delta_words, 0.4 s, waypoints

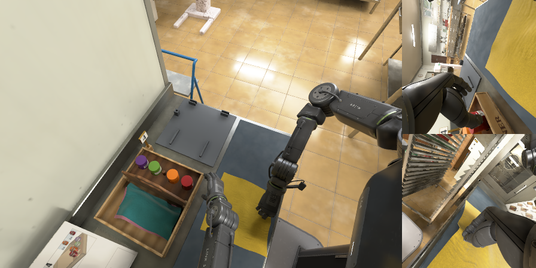R 221 833 157, -4 100 -9, -42 -10 -90, 0, tips 10 38 103, 16 42 105, 3 43 105, -11 40 102, -24 41 92. L -2 755 231, -51 82 26, -42 3 -91, 50, tips 12 -8 104, 18 -70 106, 3 -71 105, -11 -71 102, -23 -73 92. Base. Camera 857, -3 85 52, 100 3 0

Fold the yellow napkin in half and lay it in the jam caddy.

R left 4 up 7 near 21 tipaway 4 tipright 2 open 11t502487501i501512500m500511500r500514500l500513500 L right 0 close 1t500500500i500500500m500500500r500500500l500500500 B500500500
